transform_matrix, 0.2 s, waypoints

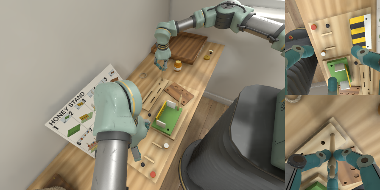R 615 -229 141, -1 0 -100, -94 -35 1, 6, tips 0 -11 146, 9 5 146, -10 6 146. L 459 273 290, 0 0 -100, 96 29 0, 70, tips 0 43 147, 37 -21 147, -37 -21 147. Base. Camera 328 350 728, 39 -46 -80, -84 -54 -10
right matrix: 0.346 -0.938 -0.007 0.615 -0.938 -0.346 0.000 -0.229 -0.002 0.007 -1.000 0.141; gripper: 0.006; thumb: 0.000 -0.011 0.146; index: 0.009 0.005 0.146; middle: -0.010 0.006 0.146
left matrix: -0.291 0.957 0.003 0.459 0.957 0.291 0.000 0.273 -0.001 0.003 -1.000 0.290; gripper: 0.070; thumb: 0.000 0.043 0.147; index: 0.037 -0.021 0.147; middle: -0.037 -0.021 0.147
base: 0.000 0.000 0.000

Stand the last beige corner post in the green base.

right matrix: 0.347 -0.938 -0.007 0.610 -0.938 -0.347 0.000 -0.220 -0.003 0.007 -1.000 0.179; gripper: 0.000; thumb: 0.000 0.004 0.138; index: -0.010 -0.006 0.133; middle: 0.009 -0.005 0.133
left index: 0.038 -0.021 0.147; middle: -0.038 -0.021 0.147
